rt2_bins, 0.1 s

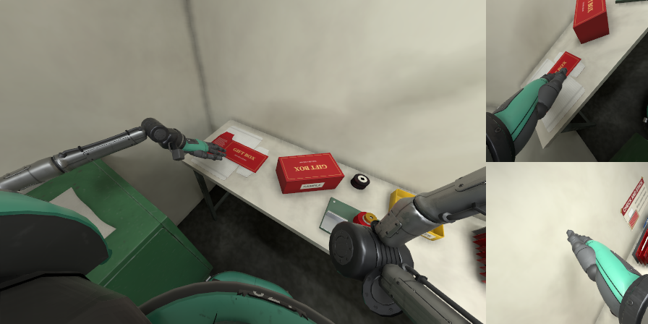R 479 -297 1321, 97 16 -17, 17 -99 0, 28, tips 55 104 75, 26 140 101, 4 153 102, -18 145 97, -40 122 87. L 445 283 881, -8 4 -100, -79 61 8, 28, tips 55 -104 74, 26 -140 101, 5 -154 102, -17 -145 97, -40 -122 86. Base. Head 15 45. Camera 108 22 1354, 63 19 -75, 26 -96 -2

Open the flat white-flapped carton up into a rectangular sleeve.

0 128 130 128 127 128 129 180 128 128 128 128 128 128 128 128 128 128 128 128 128 128 128 128 128 128 128 128 128 179 128 128 128 128 128 128 128 128 128 128 128 128 128 128 128 128 128 128 128 128
